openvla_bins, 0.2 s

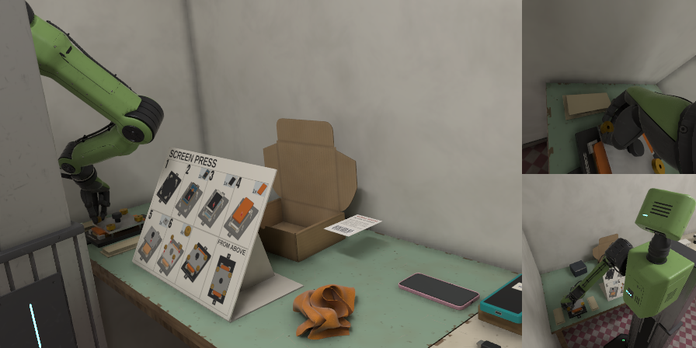R -478 126 1569, 9 98 20, 13 -21 97, 16, tips 11 31 124, 24 61 124, 5 62 125, -10 43 56. Base. Camera 528, -10 -96 -26

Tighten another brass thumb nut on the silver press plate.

129 128 128 128 128 128 50 126 119 130 129 132 129 128 133 129 128 128 128 128 128 128
